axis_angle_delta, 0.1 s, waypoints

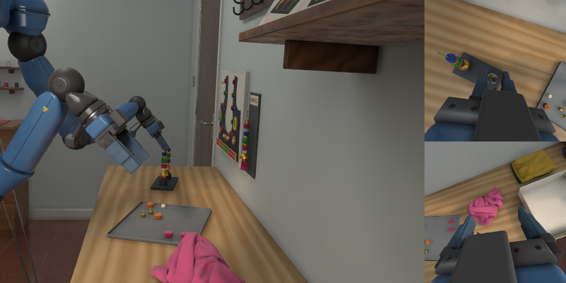R 536 -230 316, 70 0 -71, 0 -100 0, 94. L 476 647 184, 55 16 -82, 28 -96 0, 30. Camera 720 -1113 515, -2 99 -16, 100 3 5

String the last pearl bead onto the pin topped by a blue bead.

right position: 0.0 0.0 0.0
left position: -0.4 -0.2 0.0; rotation: 0.88 -0.40 0.25 0.2
